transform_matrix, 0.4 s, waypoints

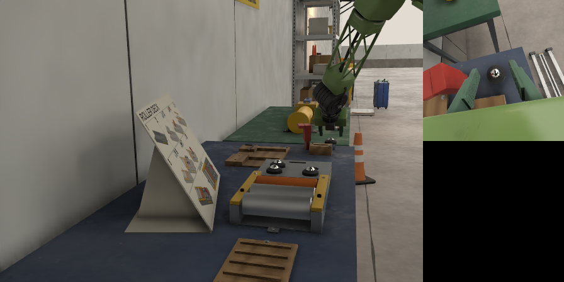R 1033 -408 63, 44 -60 -67, -81 -59 0, 61. Base. Camera 3 896 384, 79 -57 -21, -59 -81 -3
matrix: 0.395 -0.809 0.436 1.033 -0.541 -0.588 -0.601 -0.408 0.742 0.002 -0.670 0.063; gripper: 0.061
base: 0.000 0.000 0.000

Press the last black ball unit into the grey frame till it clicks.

matrix: 0.394 -0.808 0.438 1.038 -0.540 -0.589 -0.601 -0.413 0.744 0.001 -0.669 0.037
